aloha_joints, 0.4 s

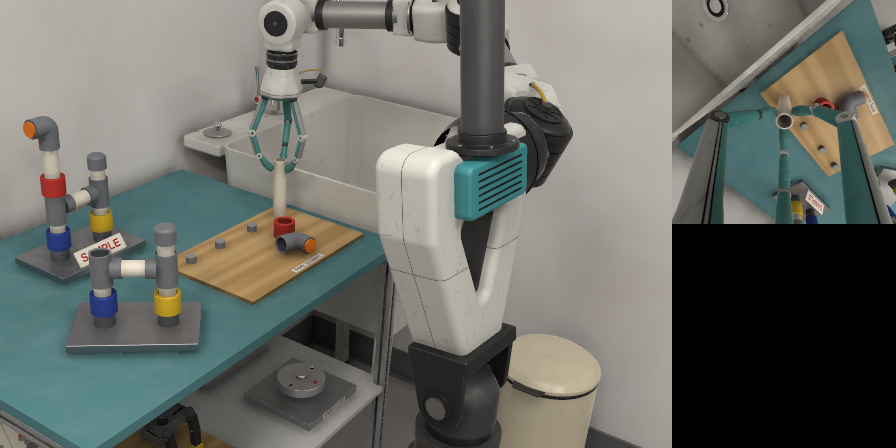R joints 119 48 -116 74 -74 85 83, 644 -307 122, -1 0 -100, -49 87 1, 27, tips 0 -19 200, 18 10 199, -17 10 200. Torso joints 245. Base. Camera -472 880 759, 57 -70 -43, -76 -65 5
[2.081, 0.836, -2.026, 1.291, -1.286, 1.482, 1.444, 0.15, 0.000, -0.019, 0.200, 0.018, 0.010, 0.199, -0.017, 0.010, 0.200, 0.245, 0.000, 0.000, 0.000]

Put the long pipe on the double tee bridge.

[2.074, 0.838, -2.031, 1.298, -1.289, 1.467, 1.447, 0.05, 0.000, -0.012, 0.197, 0.006, 0.004, 0.196, -0.008, 0.005, 0.197, 0.245, 0.000, 0.000, 0.000]
